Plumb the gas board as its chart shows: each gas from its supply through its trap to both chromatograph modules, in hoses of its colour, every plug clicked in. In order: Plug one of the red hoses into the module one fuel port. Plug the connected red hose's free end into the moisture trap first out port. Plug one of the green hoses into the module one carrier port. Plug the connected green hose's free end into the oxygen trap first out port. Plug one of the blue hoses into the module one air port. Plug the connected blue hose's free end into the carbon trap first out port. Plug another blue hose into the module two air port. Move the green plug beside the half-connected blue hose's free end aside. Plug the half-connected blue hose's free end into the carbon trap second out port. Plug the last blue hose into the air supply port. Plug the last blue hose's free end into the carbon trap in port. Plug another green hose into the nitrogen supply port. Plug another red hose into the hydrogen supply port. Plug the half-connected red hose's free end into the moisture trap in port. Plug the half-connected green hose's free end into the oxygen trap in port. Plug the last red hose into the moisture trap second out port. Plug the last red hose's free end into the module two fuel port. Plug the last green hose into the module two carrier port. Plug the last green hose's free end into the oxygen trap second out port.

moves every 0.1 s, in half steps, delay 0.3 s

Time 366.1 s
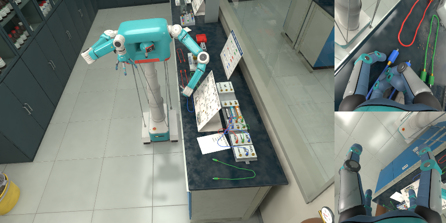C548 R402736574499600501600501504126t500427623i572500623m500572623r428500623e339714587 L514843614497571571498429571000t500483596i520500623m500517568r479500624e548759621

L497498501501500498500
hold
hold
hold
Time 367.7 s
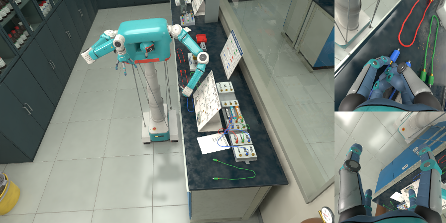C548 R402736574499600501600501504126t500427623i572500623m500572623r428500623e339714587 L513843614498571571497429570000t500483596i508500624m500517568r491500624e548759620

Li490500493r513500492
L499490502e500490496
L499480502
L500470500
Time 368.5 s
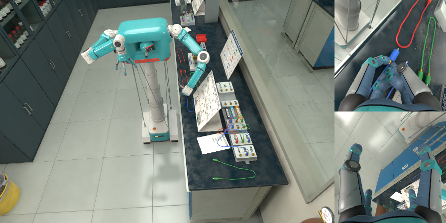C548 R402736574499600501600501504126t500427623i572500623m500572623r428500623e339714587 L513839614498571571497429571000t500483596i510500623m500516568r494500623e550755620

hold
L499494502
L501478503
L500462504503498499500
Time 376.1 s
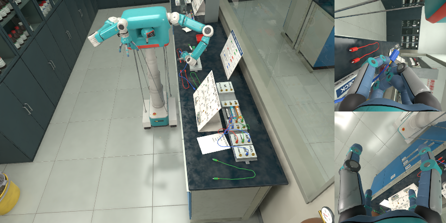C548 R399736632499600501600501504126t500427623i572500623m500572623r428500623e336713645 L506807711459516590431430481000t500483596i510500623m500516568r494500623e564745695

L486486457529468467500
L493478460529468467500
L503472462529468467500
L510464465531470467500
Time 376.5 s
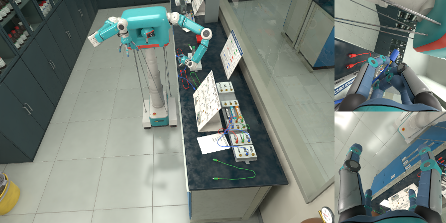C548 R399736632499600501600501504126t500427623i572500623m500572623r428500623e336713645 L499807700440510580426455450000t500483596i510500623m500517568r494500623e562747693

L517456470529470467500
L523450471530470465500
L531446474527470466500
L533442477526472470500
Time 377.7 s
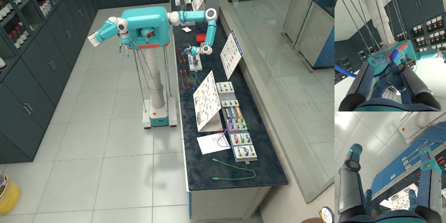C548 R399736632499600501600501504126t500427623i572500623m500572623r428500623e336713645 L518778681411531535480541411000t500483596i510500623m500517568r494500623e572710717

L579454509512470481500
L580458510510470482500
L585462514509472484500
L588462518508474486500
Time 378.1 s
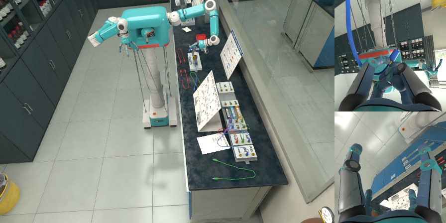C548 R399736632499600501600501504126t500427623i572500623m500572623r428500623e336713645 L534768681412544518509552415000t500483596i510500623m500516568r494500623e570700730

L590462518507474488500e491488533
L592464519505472489500
L589464520505472489500
L587466519505472489500
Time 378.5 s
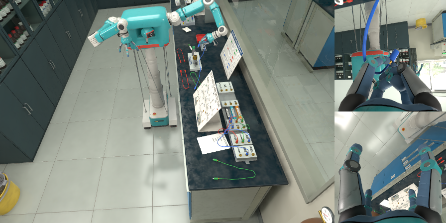C548 R399736632499600501600501504126t500427623i572500623m500572623r428500623e336713645 L553760684416554502533555423000t500483596i510500623m500516568r494500623e568695739

L575470517503476493500
L564474514502482494500
L550480510502490496500
L538484507
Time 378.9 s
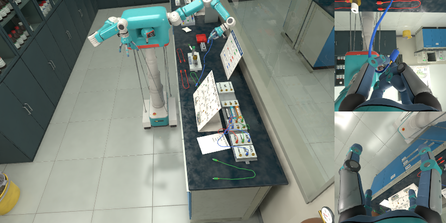C548 R399736632499600501600501504126t500427623i572500623m500572623r428500623e336713645 L575752688422561485554554435000t500483596i510500623m500517568r494500623e567694741

L528488505
L522492505
L513494505
hold
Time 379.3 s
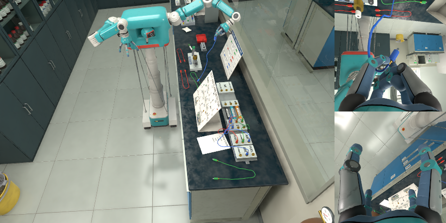C548 R399736632499600501600501504126t500427623i572500623m500572623r428500623e336713645 L583749689424562482558553439000t500483596i510500623m500516568r494500623e568695739

L499498502
hold
hold
hold
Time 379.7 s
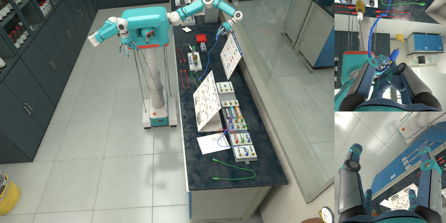C548 R399736632499600501600501504126t500427623i572500623m500572623r428500623e336713645 L586748690424562482558553438000t500483596i510500623m500517568r494500623e568696738

L501496503501492503500
L503492503503484503500
L508490506503476503500
L516488509504470506500
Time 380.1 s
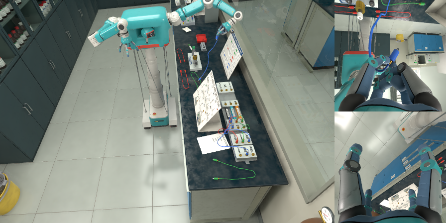C548 R399736632499600501600501504126t500427623i572500623m500572623r428500623e336713645 L586748690424562480559554440000t500483596i510500623m500517568r494500623e568695738

L527484513506462511500
L538478518509456515500
L549474523510454517500
L552474520512454518500
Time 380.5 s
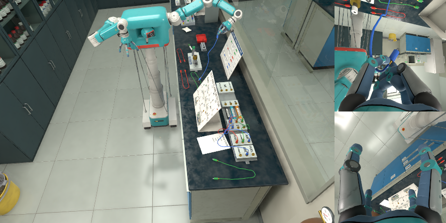C548 R399736632499600501600501504126t500427623i572500623m500572623r428500623e336713645 L588746690426560468567558453000t500483596i510500623m500516568r494500623e567694741

L544486503513452521500
L532502485515450521500
L514522467517452520500
L499536452516456520500e494494515
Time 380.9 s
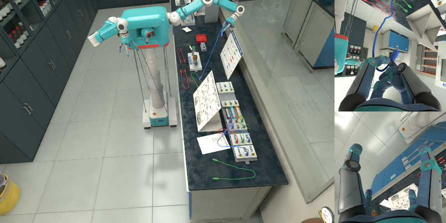C548 R399736632499600501600501504126t500427623i572500623m500572623r428500623e336713645 L599741694434554448570569483000t500483596i510500623m500517568r494500623e567694741

L486546440515462517500e495496513
L479552432515466515500
L473556430515468511500
L469558429513470510500
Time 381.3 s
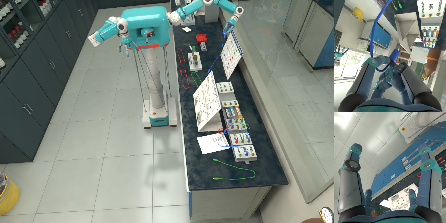C548 R399736632499600501600501504126t500427623i572500623m500572623r428500623e336713645 L602747685447552433558580515000t500483596i510500623m500517568r494500623e566693743

L467558428511472509500
L470558427512472507500
L475558425512472507500
L480556424512472507500
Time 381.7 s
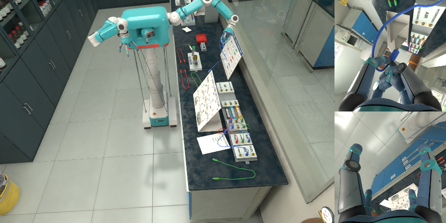C548 R399736632499600501600501504126t500427623i572500623m500572623r428500623e336713645 L596760668459555427545582536000t500483596i510500623m500516568r494500623e567694741

L484556424513470505500
L490556422513468505500
L496552422513468505500
L503548425511468505500
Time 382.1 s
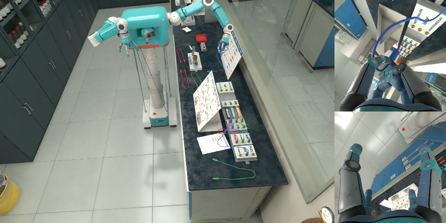C548 R399736632499600501600501504126t500427623i572500623m500572623r428500623e336713645 L591774651471559425531580551000t500483596i510500623m500517568r494500623e570699734

L512544425509468504500
L521544424510468502500
L527544425508470501500
L528546429506470500500
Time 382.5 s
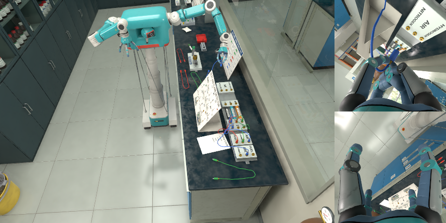C548 R399736632499600501600501504126t500427623i572500623m500572623r428500623e336713645 L591786634487565425513576564000t500483596i510500623m500516568r494500623e572707722

L527556435506470500500
L524564443504474500500
L519566456503484499500
L513562473
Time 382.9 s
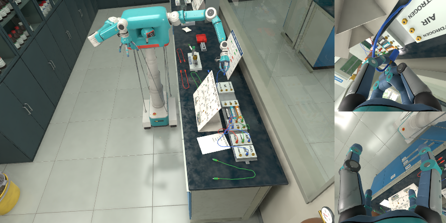C548 R399736632499600501600501504126t500427623i572500623m500572623r428500623e335713645 L597797618503569428497572569000t500483596i510500623m500516568r494500623e571717705

L508554486
L505546493
L501538498
L500528500
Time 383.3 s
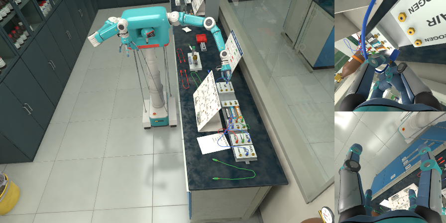C548 R399736632499600501600501504126t500427623i572500623m500572623r428500623e335713645 L601812609510571430490571570000t500482596i510500623m500517568r494500623e567731695

L502514501
L499502502
hold
hold
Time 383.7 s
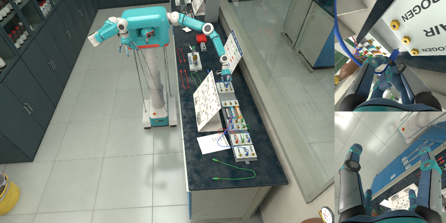C548 R399736632499600501600501504126t500427623i572500623m500572623r428500623e336713645 L602820608510571430490571570000t500483596i510500623m500516568r494500623e564738693

hold
hold
hold
L502496501
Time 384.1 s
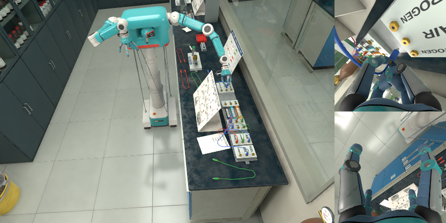C548 R399736632499600501600501504126t500427623i572500623m500572623r428500623e336713645 L602820608510571430490571570000t500483596i510500623m500517568r494500623e565738693

hold
hold
hold
L500502506
